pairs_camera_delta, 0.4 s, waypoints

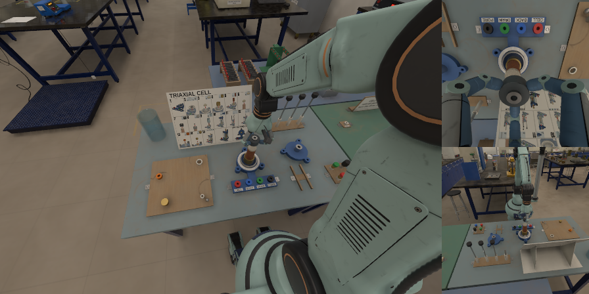R 135 -26 616, -1 57 82, -93 -30 20, 42, tips 0 -31 133, 24 13 132, -25 13 132. Base. Camera 683, 0 -57 -82

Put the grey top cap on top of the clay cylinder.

position x=+3 y=+4 z=+10 rotation rx=+0.1 ry=+0.3 rz=-0.2 grip=-15 thumb thumb_x=+0 thumb_y=+6 thumb_z=-3 index index_x=-9 index_y=-4 index_z=-3 middle middle_x=+10 middle_y=-5 middle_z=-5 | base forward=+0 left=+0 turn_left=+0.0
